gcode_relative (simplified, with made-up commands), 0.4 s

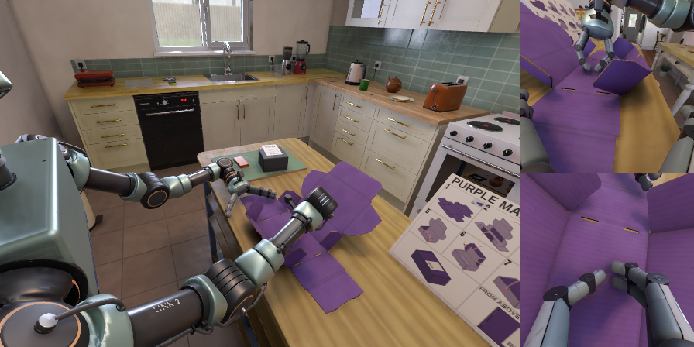R 650 11 869, 9 53 -84, 98 11 17, 7, tips 0 -11 142, 12 12 145, -12 14 142. L 608 159 879, 2 -97 -25, -100 -1 -2, 126, tips 0 101 126, 12 -103 128, -12 -103 128. Base. Camera 193 -442 1473, 50 69 -52, 82 -58 3

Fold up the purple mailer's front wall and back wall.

T1 G91 G1 X-1.3 Y-0.4 Z0.1 A0.0 B0.0 C0.0 S29.1
T1 M100 (thumb) 0.0 -4.0 1.0
T1 M100 (middle) 0.0 4.4 2.5
T2 G91 G1 X-0.3 Y-0.1 Z0.3 A0.0 B0.0 C0.0 S126.0
T2 M100 (thumb) 0.0 -4.2 4.3
T2 M100 (index) 0.0 4.2 3.5
T2 M100 (middle) 0.0 4.0 3.0
